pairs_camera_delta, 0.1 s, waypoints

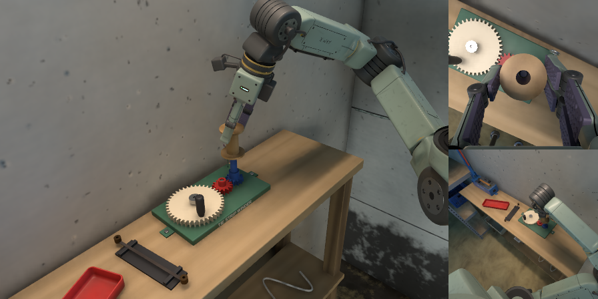R 16 -45 820, -30 74 60, 34 -51 79, 51. Camera 552, -6 -85 -53

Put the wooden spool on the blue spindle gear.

position x=+1 y=+10 z=+5 rotation rx=+0.1 ry=-0.5 rz=-0.3 grip=-9
